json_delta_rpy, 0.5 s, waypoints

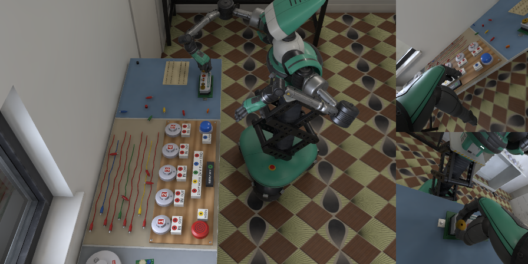R 456 -192 68, 1 -2 -100, -82 58 -2, 18, tips 14 30 124, 24 61 125, 6 65 126, -10 40 63, -21 39 56. L 359 375 245, 0 0 -100, -97 26 0, 96, tips 15 12 123, 21 -106 124, 4 -106 125, -13 -107 122, -28 -104 102. Base. Camera 788 1503 1563, -10 -63 -77, -98 20 -4

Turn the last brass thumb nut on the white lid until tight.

{"right": {"position": {"x": -0.3, "y": -1.6, "z": 0.4}, "rotation": {"roll": 0.4, "pitch": -0.5, "yaw": -52.9}, "grip": 0.03, "thumb": {"thumb_x": 3.0, "thumb_y": 15.9, "thumb_z": -4.7}, "index": {"index_x": -1.8, "index_y": -8.5, "index_z": -2.7}, "middle": {"middle_x": -0.3, "middle_y": -10.4, "middle_z": -4.4}, "ring": {"ring_x": 0.1, "ring_y": -0.1, "ring_z": -4.0}, "little": {"little_x": 0.2, "little_y": 0.1, "little_z": -3.7}}, "left": {"position": {"x": -0.2, "y": -0.2, "z": -0.4}, "rotation": {"roll": 0.1, "pitch": 0.0, "yaw": 0.0}}, "base": {"forward": 0.1, "left": 0.0, "turn_left": 0.0}}
